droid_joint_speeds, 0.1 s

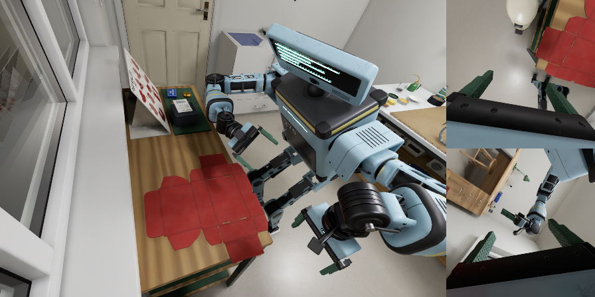R joints 110 25 -84 108 -8 22 -50, 407 135 255, -25 97 8, -72 -24 66, 110. L joints 16 110 30 112 112 -93 31, 417 429 224, 0 0 -100, 0 -100 0, 110. Torso joints 317. Base. Camera 775 488 734, -37 -61 -71, -92 37 16

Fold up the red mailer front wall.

[0.05, -0.18, -0.05, 0.05, 0.91, -1.03, 0.79, 0.00, 0.01, 0.00, 0.00, 0.00, 0.00, -0.01, 0.00, 0.00, -0.003, 0.000, 0.000, 0.00]
